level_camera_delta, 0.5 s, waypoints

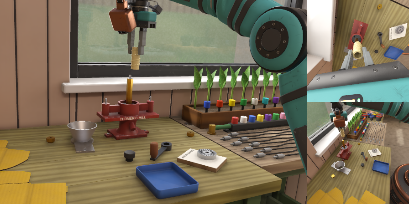R -50 90 1082, 0 100 0, 84 0 -53, 28. Camera 372, 2 23 97, 100 -7 0

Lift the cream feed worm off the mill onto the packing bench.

R627652539500509500472
